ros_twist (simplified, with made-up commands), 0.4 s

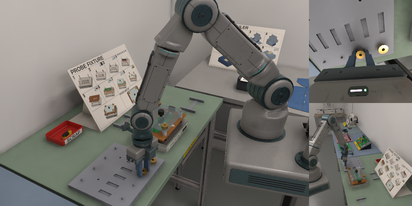R 441 193 31, -1 0 -100, -41 -91 0, 27. Base. Camera 204 920 725, 23 -84 -48, -97 -26 0

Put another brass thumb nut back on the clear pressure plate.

twist: {linear: {x: 0.010, y: -0.023, z: 0.109}, angular: {x: 0.00, y: -0.01, z: 1.70}}
gripper: {position: 0.021}
cmd_vel: {linear: {x: 0.000, y: 0.000}, angular: {z: 0.000}}
